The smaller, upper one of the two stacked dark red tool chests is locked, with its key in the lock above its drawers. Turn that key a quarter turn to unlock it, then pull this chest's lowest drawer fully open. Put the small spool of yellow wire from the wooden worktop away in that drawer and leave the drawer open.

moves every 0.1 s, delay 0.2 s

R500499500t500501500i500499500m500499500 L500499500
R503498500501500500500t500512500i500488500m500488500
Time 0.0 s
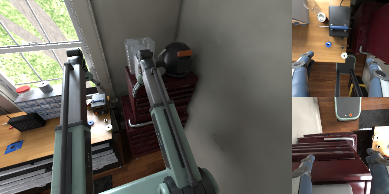C543 R499615386500600500404500472126t500425646i512574647m488574647e506565364 L409616391500600500596500528126t500575645i512426647m488426647e416563369

R508495499504500501500
R517490499508501502500t500511499i500489499m500489499
R526484500512501504500t500507499i500490499m500490499
R535478501515502505500t500506500i500489500m500489500
R540475502518502506500t500506500i500488500m500488500
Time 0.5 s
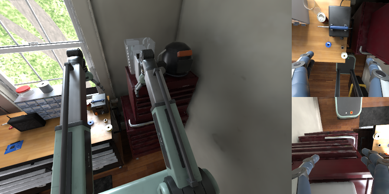C543 R502614386499600506404500472105t500438646i512560647m488560647e508564362 L409616391500600500596500528126t500575645i512426647m488426647e416563369

R543473503520503506500t500506500i500488500m500488500
R543473504520503505500t500507500i500488500m500488500
R542473504520503504500t500508500i500488500m500488500
R542473503520503504500t500509500i500495500m500495500
R542473503521503504500t500509500i500495500m500495500
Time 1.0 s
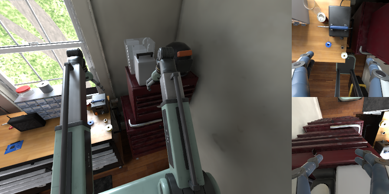C543 R519603388491594532403499476078t500448646i512543647m488543647e525559349 L409616391500600500596500528126t500575645i512426647m488426647e416563369

R542473502521503504500t500509500i500496500m500496500
R540473502520503504500t500509500
R537474502519503503500t500502500i500497500m500497500
R530479502516503503500t500510499i500491499m500491499
R522484501512502502500t500504500i500497500m500497500
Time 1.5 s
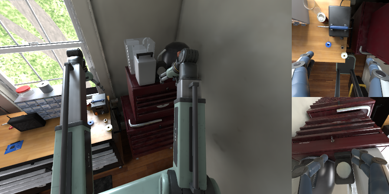C543 R537592390487580558402499479058t500461646i512536647m488536647e541558336 L409616391500600500596500528126t500575645i512426647m488426647e416563369

R513490500508502501500t500511498i500493499m500493499
R507494500t500499500i500504500m500504500
R502498500
hold
hold
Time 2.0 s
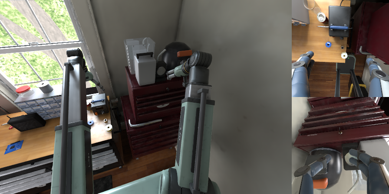C543 R544586391487571569402500482046t500468645i512531646m488531646e548559330 L409616391500600500596500528126t500575645i512426647m488426647e416563369

hold
L500500499
R500504500e500505500 L500504499e500505500
R500512500e500512500 L500512500e500513500
R500521500e500521500 L500521500e500521500
R500527500e500527499 L500527500e500527500
R500528500e500529499 L500529500e500529500
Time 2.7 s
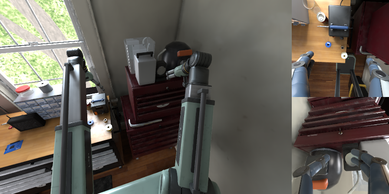C543 R544587391488571570402500482052t500465645i512534646m488534646e548560330 L409617391500600500596500528126t500575645i512426647m488426647e416564369

R500528499e500529500 L500528500e500529500
R500527499e500528500 L499527500e500528500
R500526500e500527500 L499526500e500527500
R499526500e500527500 L500526500e500527500
R499526500e500527500 L500527500e500527500
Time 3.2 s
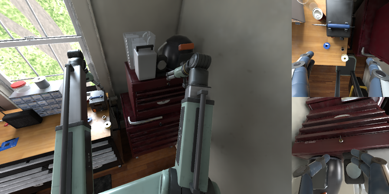C543 R542591384488571570401500483052t500465645i512534646m488534646e545563323 L407620385500600500596500527126t500575645i512426647m488426647e413568363

R499523500e500524500 L500523500e500525500
R500517500e501518501 L500517500e500519500
hold
hold
hold
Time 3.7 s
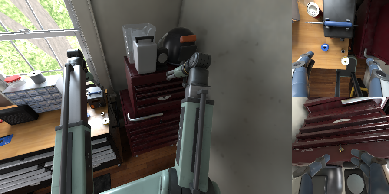C543 R544593390487571570402500482052t500465645i512534646m488534646e548566329 L409623390500600500596500528126t500575645i512426647m488426647e415571368

R499503502t500503500i500497500m500497500
R499507506t500512500i500488500m500488500
R497513511
R497517516t500512500i500489500m500489500
R496519517t500507500i500493500m500493500
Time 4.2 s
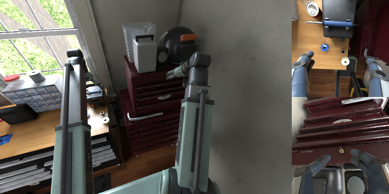C544 R543591392486571569402500481046t500468645i512531646m488531646e548564331 L408620389500600500595500530126t500575645i512426647m488426647e415567367

R496518517t500506498i500496499m500496499
R496516515t500504500i500497500m500497500
R496513513i500496500m500496500
R497510510t500502501i500497501m500497501
R498507507t500501500i500499500m500499500
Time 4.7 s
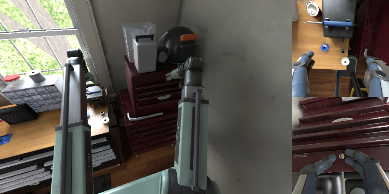C544 R541599399486571569402500481021t500482644i512520646m488520646e546569336 L408620389500600500595500530126t500575645i512426647m488426647e415567367

Rt500510497i500493498m500493498
Rt500501500i500499500m500499500
Rt500504498i500496499m500496499
R499499500t500501501i500498501m500498501
Rt500502501i500497501m500497501
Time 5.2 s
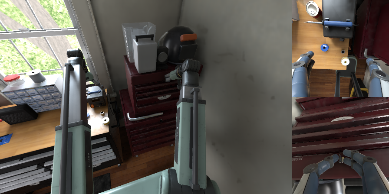C544 R540602402486571569402500481009t500488644i512514645m488514645e546572338 L408620389500600500595500530126t500575645i512426647m488426647e415567367

Ri500497501m500497501
Rt500503501i500496500m500496500
Rt500504501i500495500m500495500
Rt500502500i500495500m500495500
Rt500499500i500495500m500500499
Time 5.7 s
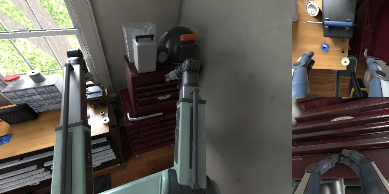C544 R540602402486571569402500481005t500489645i512511647m488511647e546572338 L408620389500600500595500530126t500575645i512426647m488426647e415567367

Rt500506498i500497499m500495498
Rt500515493i500492496m500489495
Rt500523488i500486492m500482492
Rt500524487i500485492m500480491
Rm500480490
hold
Rm500479490
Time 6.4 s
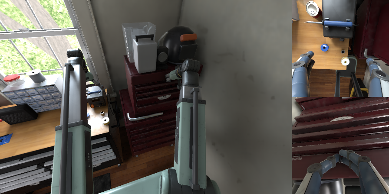C544 R540602402486571569402500480000t500492645i512505646m488511647e546572338 L408620389500600500595500530126t500575645i512426647m488426647e415567367

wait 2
R500499500499500503500
R501499500498500506500
R501499500496501511500
R501499500495501516500
R501499500494501520500
R502499501493501522500
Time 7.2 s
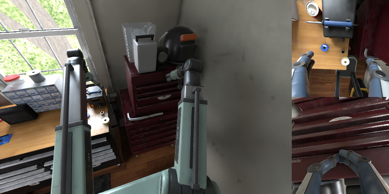C544 R540602402481571568402494480000t500492645i512505646m488511647e548571339 L408620389500600500595500530126t500575645i512426647m488426647e415567367

R502499501493501523500
R502500500493501523500
R502500500493501523500
R502500500493501523500
R501500501493501523500
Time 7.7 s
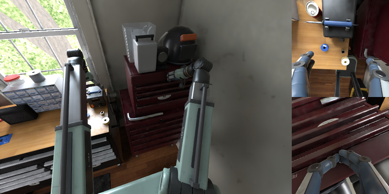C544 R540602402459568561409462482000t500492645i512505646m488511647e559572344 L408620389500600500595500530126t500575645i512426647m488426647e415567367

R501500501493501523500
R501500501493500523500
R501500501492500523500
R501500500492500523500t500522487i500487493m500478489
R501500500493501522500
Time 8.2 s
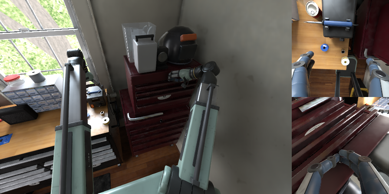C544 R541602402438556554427432487000t500492645i512505646m488511647e570577348 L408620389500600500595500530126t500575645i512426647m488426647e415567367

R501500500493501522500
R501500500493501522500
R501501500492500523500
R501501500492500523500
R501501500492500523500
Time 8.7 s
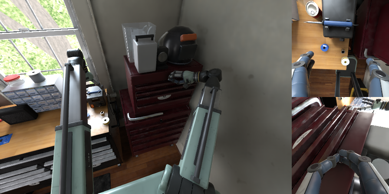C544 R541602402422538549454411496000t500492645i512505646m488511647e578586350 L408620389500600500595500530126t500575645i512426647m488426647e415567367

R501501500493501523500
R500501500493501523500
R500501500492501522500
R500500500493500520500
R500500500494500517500
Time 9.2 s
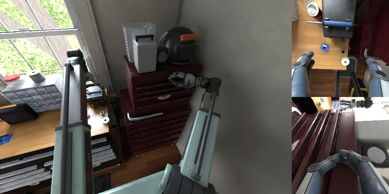C544 R541602402413515546486401506000t500492645i512505646m488511647e583598352 L408620389500600500595500530126t500575645i512426647m488426647e415567367

R500500500496500512500i500488494m500477488
R500499500497500507500t500517491i500491496m500483492
R500499500t500506498i500497499m500494498
Rt500499500i500501500m500501500
Rt500497500i500503500m500503500
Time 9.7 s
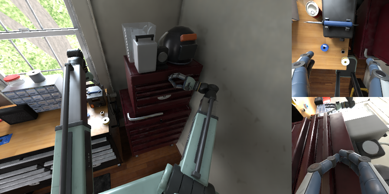C544 R541602402411498546509401513000t500492645i512505645m488511647e583606352 L408620389500600500595500530126t500575645i512426647m488426647e415567367

Rt500495500i500505500m500505500
Rt500492499i500510500m500507499
Ri500509501m500504500
Rt500496500m500501500
hold
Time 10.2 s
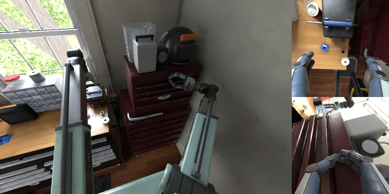C544 R541602402411497546510402514009t500486646i512510646m488515647e583606352 L408620389500600500595500530126t500575645i512426647m488426647e415567367

hold
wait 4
R503498497
R508499494
R517502490501501500500 L500501498
R525506488501503500500t500495500i500506500m500506499 L502503496t500495500i500506500m500506500
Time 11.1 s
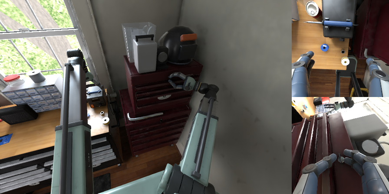C544 R541602402411498546510402514017t500482646i512516646m488516647e583606352 L408620389500600500595500530126t500575645i512426647m488426647e415567367

R532516487503508500500 L506509491501500500500t500488500i500512500m500512500
R536526488504512501500 L509514486502500501500t500488500i500512500m500512500
R536536491506516501500m500502500 L512519482503500501500t500490500i500511500m500511500
R535541496506518500500 L513521480503500501500t500493500i500511500m500511500
R534545502507520500500 L514523479503500501500t500495500i500511500m500511500
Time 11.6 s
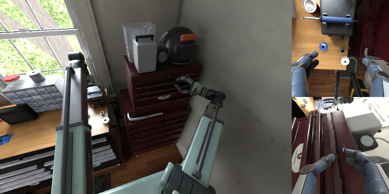C544 R554608397416495554512401509027t500477646i512521646m488522646e590611345 L410623386499600501595500530108t500563646i512438647m488438647e416570364

R533548506506520500500 L515524478504500501500t500495500i500511500m500511500
R533550509506521500500 L516524477504500501500t500494500i500504500m500504500
R534551510506521499500 L516525477503500501500t500492500i500504500m500504500
R534551510506521499500 L515525477503500501500t500492500i500503500m500503500
R534551510505520499500 L515524478503500501500t500498500i500506500m500506500
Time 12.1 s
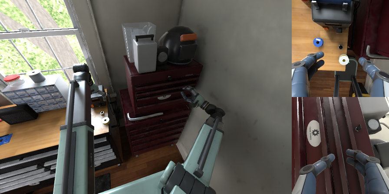C544 R569628400435488575514401496028t500477646i512522647m488522646e593629335 L416633377498600507595500530086t500555646i512451647m488451647e423579352

R535551511505520499500 L515524478503500501500t500499500i500502500m500502500
R535550512504520499500 L515523477503500501500t500498500
R531547516504519498500 L513522479503500500500t500492500i500505500m500505500
R524540520503516499500 L511518482503500500500t500498500i500499500m500499500
R513528524502511499500 L508513488
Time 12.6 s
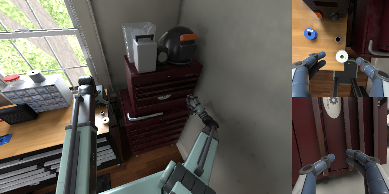C544 R584650405459482589510402484028t500477646i512522647m488522646e594650333 L423644368496599511595501530077t500549646i512455647m488455647e430589339

R504516526501507499500 L505508493
R498507525
R496502521 L500501498
R496500515
R497499510
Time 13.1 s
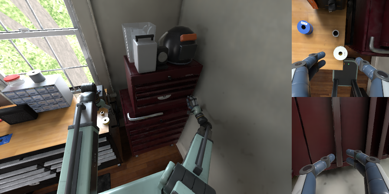C544 R588659415471479593506402480028t500477646i512522647m488522646e593661339 L426649364496599513595500530076t500547646i512455647m488455647e434594332

hold
hold
Rt500499500
Rt500504500i500495500m500496500
hold
Rt500504500i500495500m500496500
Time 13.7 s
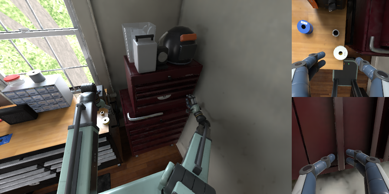C544 R588660418471480594506402481027t500478645i512522647m488522646e592662343 L426649364496599513595500530076t500547646i512454647m488454647e433594332

Rt500504500i500495500m500496500
Rt500504500i500495500m500496500
Rt500504500i500495500m500496500
R499499500t500504500i500495500m500496500
R499499500t500504500i500500499m500496500
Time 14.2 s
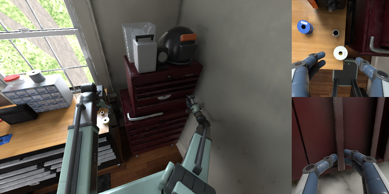C544 R588660419471480593506402481014t500485645i512515647m488516646e592662343 L426649364496599513595500530076t500547646i512454647m488454647e433594332

Rt500504500i500501499m500495500
Rt500499500i500498499m500499500
Rt500507497i500490497m500493497
Rt500515492i500484495m500487494
Rt500521488i500481492m500482491
Rt500520489m500483492
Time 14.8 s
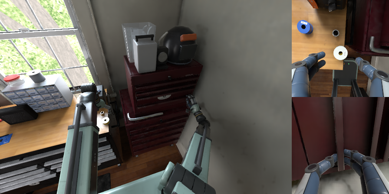C544 R587659419471480593506402480008t500488645i512513646m488513647e592661343 L426649364496599513595500530076t500547646i512454647m488454647e433594332

R500500499500500500500
Rt500519490
hold
hold
hold
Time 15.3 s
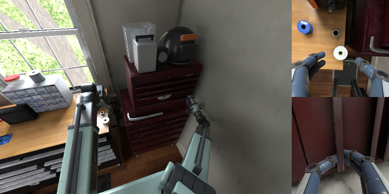C544 R587659419471479593506402480004t500490644i512511646m488511646e592662343 L426649364496599513595500530076t500547646i512454647m488454647e434594332

hold
hold
L499498500
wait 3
R500500497 L500506499t500496500i500504500m500504500
R501500494 L500514499t500495500
R503500487 L500525499t500497500i500503500m500503500
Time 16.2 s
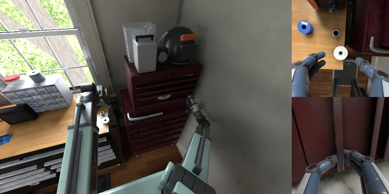C544 R587659419471479593506402480004t500490644i512511646m488511646e592662343 L426648364496599513595500530076t500547646i512454647m488454647e433594332

R506500478 L500534499t500494499i500505499m500505499
R510500465 L501538499t500486498i500512499m500512499
R513500454 L501536498t500500499i500499500m500499500
R514500448 L500529499t500504500i500496500m500496500
R515501446 L500521499t500496500i500505500m500505500
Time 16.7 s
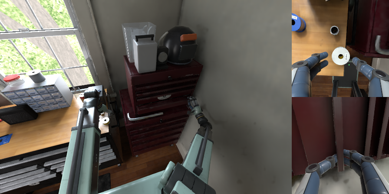C544 R590659412471479593506402480004t500490644i512511646m488511646e593661339 L426661363496599513595500530055t500536645i512464646m488464646e434602331

R515500445 L500513500t500495500i500505500m500505500
R515500445 Lt500495500
R516500444 L500502500t500495500i500505500m500505500
R516500443 Li500505500m500505500
R516500442 Lt500501500i500500501m500505500
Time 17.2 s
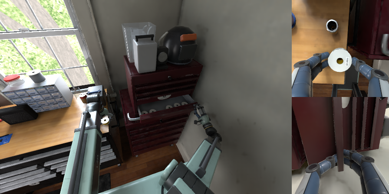C544 R596659391471479593506402480004t500490644i512511646m488511646e597661321 L426668364496599513595500530052t500535645i512465646m488466646e434610331

R516500443 Lt500495499i500503499m500503499
R515500447 Lt500485497i500511498m500509498
R513500452 Lt500476493i500517495m500515496
R511501461 Lt500475493i500518496m500518496
R508501470 L499498500i500520495m500519495
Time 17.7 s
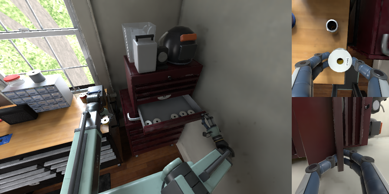C544 R603659368471479593506402480004t500490644i512511646m488511646e601660302 L426668364496599513595500530048t500533645i512467646m488468646e434610331

R505500480 L499491500t500476493
R503500487 L499482500
L500470500
L500463499
L500465499
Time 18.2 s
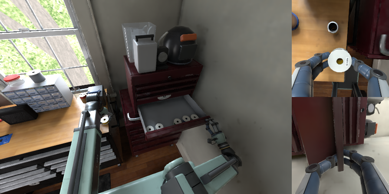C544 R606659359471479593506402480004t500490644i512511646m488511646e604660293 L426665364496599513595500530047t500532645i512468646m488468646e434608331

L500473499
L499484499
L499492499
hold
hold
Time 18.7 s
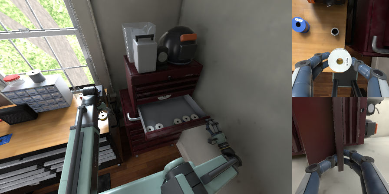C544 R606659359471479593506402480004t500490644i512511646m488511646e604660293 L426654363496599513595500530047t500532645i512468646m488468646e434598331

hold
Rt500510496i500491497m500492497 L508497499
Rt500501500i500499500m500499500 L517496499
R500500496t500498500i500502500m500502500 L533493499499499500500
R500500497t500497499i500504499m500504499 L545491499
R500500499t500490499i500510499m500510499 L555490498499499499500
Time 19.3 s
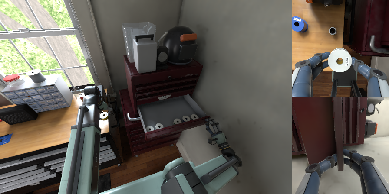C544 R606659359471479593506402480008t500488645i512513647m488513647e604660293 L430653363496599513595500530047t500532645i512468646m488468646e436598331

Rt500487500i500512500m500513500 L560490498499499499500
R500499498i500508501m500508501 L563489498499499499500
R501499494t500495501 L564489497498499499500
R504499484 L565488496499499499500
R507499476t500501500 L564489495
